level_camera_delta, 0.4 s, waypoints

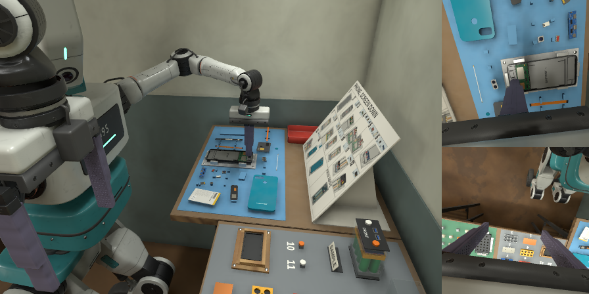R -193 282 282, 0 100 0, 14 0 99, 128. L 83 535 913, 0 100 0, -98 0 18, 0. Base. Camera 568, -2 49 87, 100 3 0

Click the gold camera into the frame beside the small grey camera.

R501500500500500500500 L497494498500504500518 B500500500
